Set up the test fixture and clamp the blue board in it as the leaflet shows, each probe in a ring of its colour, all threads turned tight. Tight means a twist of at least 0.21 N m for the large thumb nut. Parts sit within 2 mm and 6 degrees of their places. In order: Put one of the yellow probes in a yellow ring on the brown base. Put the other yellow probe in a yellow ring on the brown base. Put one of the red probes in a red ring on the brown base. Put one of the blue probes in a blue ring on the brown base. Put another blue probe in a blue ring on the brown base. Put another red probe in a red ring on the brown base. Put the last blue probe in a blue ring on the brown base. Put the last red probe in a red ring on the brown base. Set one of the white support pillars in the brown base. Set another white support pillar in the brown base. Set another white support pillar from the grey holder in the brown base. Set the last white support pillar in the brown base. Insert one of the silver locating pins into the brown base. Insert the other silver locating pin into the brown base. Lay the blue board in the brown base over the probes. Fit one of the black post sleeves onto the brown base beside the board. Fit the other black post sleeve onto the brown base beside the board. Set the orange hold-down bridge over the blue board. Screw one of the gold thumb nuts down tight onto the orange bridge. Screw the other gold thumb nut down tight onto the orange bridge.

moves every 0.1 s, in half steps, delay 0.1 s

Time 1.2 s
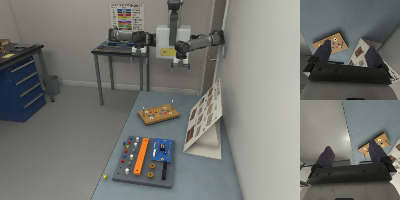C530 R479628600500600500599500485094e428593663 L549638575500600500599500485094e616589621

hold
R500498500 L500498500
R500492500e500492500 L500492500e500492500
R500484500e500484500 L500486500e500484500
R500478500e500478500 L500478500e500478500
R500472500e500472500 L500472500e500472500
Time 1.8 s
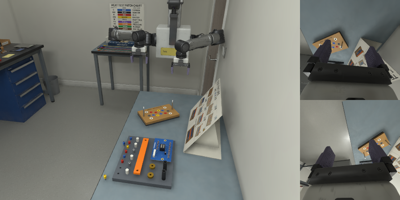C530 R479626600500600500599500485094e428591663 L549636575500600500599500485094e616587621

R500464500e500464500 L500464500e500464500
R500458500e500458500 L500458500e500458500
R500452500e500456500 L500452500e500456500
R500446500e502452501 L500446500e499452502
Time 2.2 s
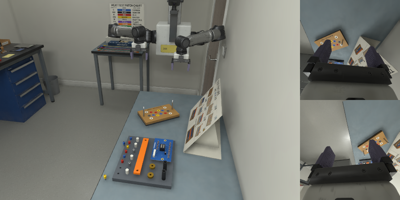C530 R479620600500600500599500485094e428584663 L549630575500600500599500485094e616580621

R500452500e502456501 L501452498e499456502
R500462500e500462500 L500462500e500462500
R500466500e500464500 L499464502e501464498
R500462500e500460500 L500460500e500460500
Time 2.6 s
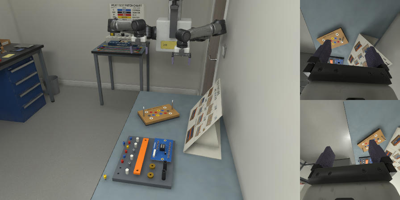C530 R479609600500600500599500485094e428575663 L549619575500600500599500485094e616571622

R498460499e500460500 L501460498e500460500
R500458500e500460500 L500460500e500460500
R500460500e500460500 L499462502e500460500
R500462500e500460500 L500462500e500460500
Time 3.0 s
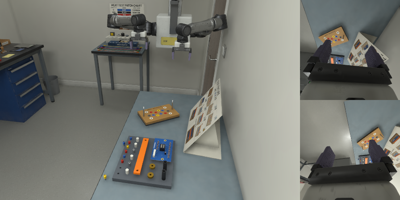C530 R479601600500600500599500485094e428567663 L549612575500600500599500485094e616562622

R500460500e500460500 L500458500e500460500
R500458500e500460500 L500458500e500460500
R500458500e500460500 L500460500e500460500
R500460500e500460500 L500460500e500460500
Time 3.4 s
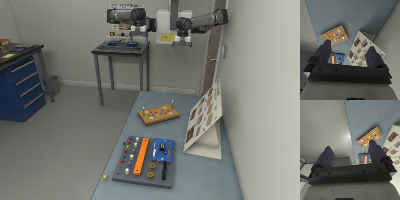C530 R479592600500600500599500484094e428558663 L549602575500600500599500485094e616554622

R500460500e500460500 L500460500e500460500
R500464500e500462500 L500464500e500462500
R500464500e500462500 L500464500e500462500
R500462500e500462500 L500460500e500462500
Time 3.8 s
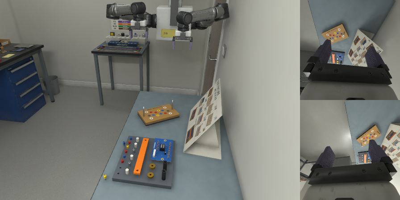C530 R479583600500600500599500485094e428550663 L549594575500600500599500485094e616545622

R500462500e500462500 L500462500e500462500
R500462500e500462500 L500464500e500462500
R500462500e500462500 L500462500e500462500
R500460500e500462500 L500460500e500462500
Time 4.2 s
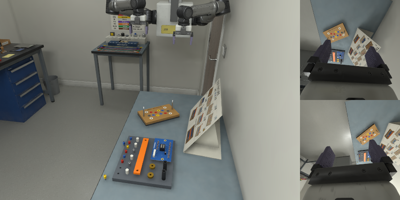C530 R479576600500600500599500485094e428542663 L549586575500600500599500485094e616537622

R500462500e500462500 L500460500e500462500
R500462500e500462500 L500462500e500462500
R500462500e500460500 L500462500e500460500
R500462500e500462500 L500464500e500462500
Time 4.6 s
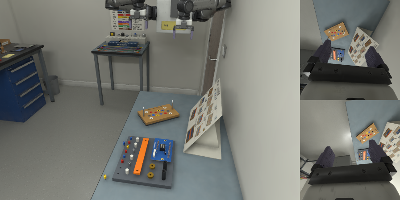C530 R479567600500600500599500485094e428534663 L549578575500600500599500485094e616529622

R500464500e500464500 L500464500e500462500
R500462500e500462500 L500462500e500462500
R500460500e500460500 L500460500e500462500
R500462500e500462500 L500462500e501462498
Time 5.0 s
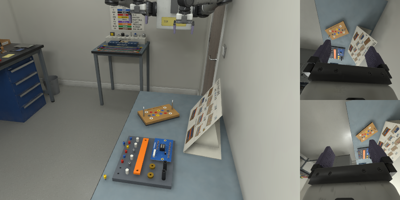C530 R479559600500600500599500485094e428526663 L549570575500600500599500485094e616521622

R500460500e500460500 L500460500e500460500
R500462500e500460500 L500460500e500460500
R500462500e500460500 L500462500e500460500
R500460500e500460500 L500460500e500460500
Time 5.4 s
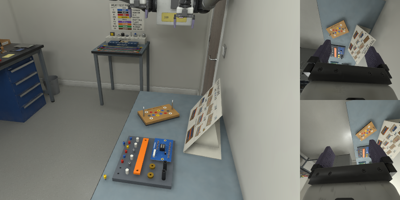C530 R479551600500600500599500484094e428517663 L549561575500600500599500485094e616513622

R500460500e500460500 L500460500e500460500
R500460500e500460500 L500460500e500460500
R500466500e500462500 L500466500e501462498
R500472500e498464499 L500472500e501464498
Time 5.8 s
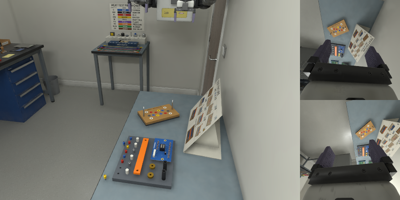C530 R479543600500600500599500485094e428509663 L549553575500600500599500485094e616504622

R500478500e498474499 L500478500e501474498
R500486500e500484500 L500486500e500484500
R500494500 L500494500
R500496500
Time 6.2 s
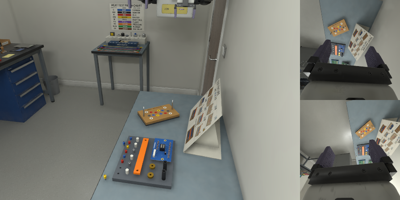C530 R479538600500600500599500484094e428503663 L549548575500600500599500485094e616499621

hold
hold
hold
hold
B504500500
